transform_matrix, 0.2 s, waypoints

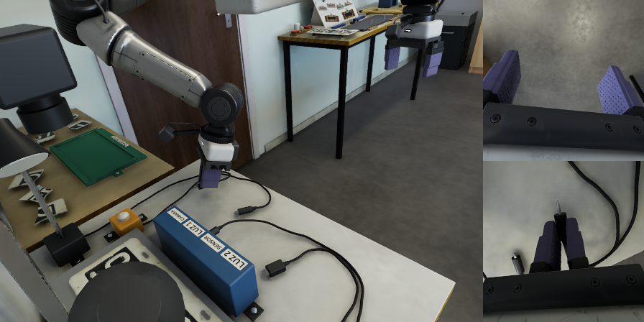R 284 -536 45, -15 -30 -94, -90 44 0, 11. L 478 -29 172, 3 -6 -100, -96 27 -5, 94. Camera 770 -836 434, -65 54 -53, 69 72 -12
right matrix: -0.419 -0.896 -0.150 0.284 -0.843 0.445 -0.301 -0.536 0.336 0.001 -0.942 0.045; gripper: 0.011
left matrix: -0.269 -0.963 0.031 0.478 -0.962 0.267 -0.057 -0.029 0.047 -0.045 -0.998 0.172; gripper: 0.094

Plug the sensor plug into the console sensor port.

right matrix: -0.124 -0.991 -0.048 0.392 -0.934 0.132 -0.331 -0.573 0.334 0.004 -0.943 0.080; gripper: 0.000
left matrix: -0.270 -0.962 0.031 0.478 -0.962 0.268 -0.057 -0.031 0.047 -0.045 -0.998 0.172
